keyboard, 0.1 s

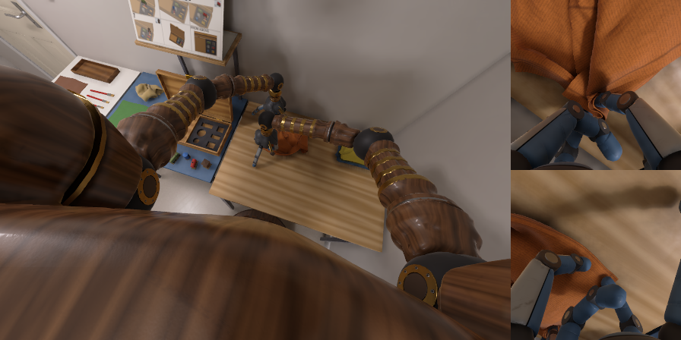R 63 914 503, 4 100 7, -87 0 50, 31, tips 0 -24 176, 140 0 161, 0 26 178, 26 0 113. L 121 907 696, 8 100 -3, -32 0 -95, 2, tips 0 8 177, -26 0 114, 1 -14 180, -141 0 161. Base. Head 18 69. Camera 933, 0 93 36, 100 0 0

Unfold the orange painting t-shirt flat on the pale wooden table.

R> f1 L> x2
